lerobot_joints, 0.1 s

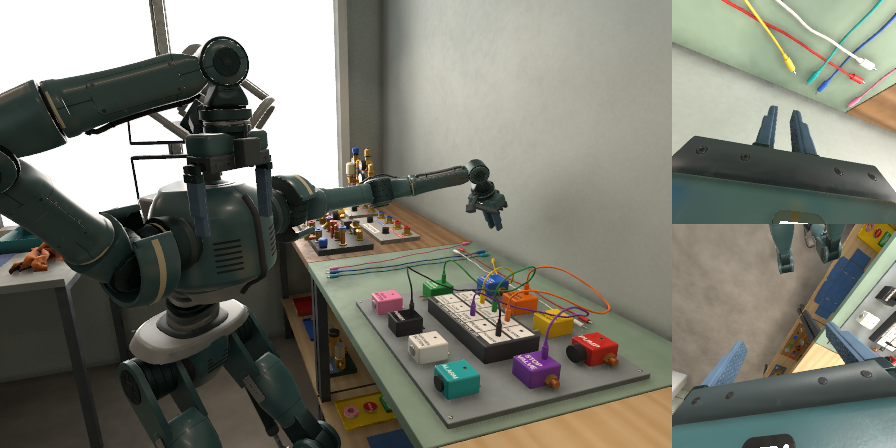R joints 156 45 -110 107 -38 105 -119, 300 -189 367, 0 0 -100, 0 100 0, 110. L joints 80 73 -61 45 59 -77 32, 445 775 130, 22 42 -88, -88 47 1, 19. Torso joints 295. Base. Camera 750 -601 519, -54 80 -27, 83 55 -3
{"right_j1.pos": 156.5, "right_j2.pos": 44.6, "right_j3.pos": -110.0, "right_j4.pos": 106.7, "right_j5.pos": -38.0, "right_j6.pos": 105.0, "right_j7.pos": -119.1, "right_grip.pos": 100, "left_j1.pos": 79.7, "left_j2.pos": 73.4, "left_j3.pos": -61.1, "left_j4.pos": 45.2, "left_j5.pos": 59.5, "left_j6.pos": -77.4, "left_j7.pos": 31.5, "left_grip.pos": 17, "t1.pos": 294.9, "forward.pos": 0.0, "left.pos": 0.0, "turn_left.pos": 0.0}

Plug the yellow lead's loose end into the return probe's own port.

{"right_j1.pos": 156.4, "right_j2.pos": 44.6, "right_j3.pos": -110.0, "right_j4.pos": 106.7, "right_j5.pos": -38.0, "right_j6.pos": 105.0, "right_j7.pos": -119.1, "right_grip.pos": 100, "left_j1.pos": 76.8, "left_j2.pos": 73.3, "left_j3.pos": -60.9, "left_j4.pos": 43.4, "left_j5.pos": 60.7, "left_j6.pos": -74.1, "left_j7.pos": 32.2, "left_grip.pos": 17, "t1.pos": 294.9, "forward.pos": -0.2, "left.pos": 0.0, "turn_left.pos": 0.0}
